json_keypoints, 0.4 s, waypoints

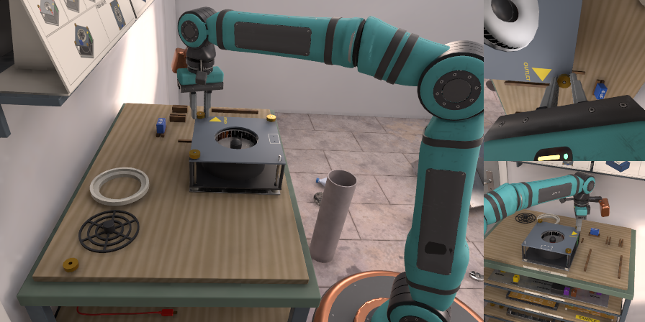R 682 -271 122, 0 0 -100, 91 42 0, 23. Camera 528 585 560, 3 -83 -56, -99 -8 7
{"arm": {"points": [682.2, -271.0, 242.4, 662.6, -280.1, 122.3, 701.9, -261.8, 122.4]}}

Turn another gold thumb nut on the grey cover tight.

{"arm": {"points": [682.2, -270.1, 242.9, 663.7, -266.7, 122.9, 700.4, -273.6, 122.9]}}
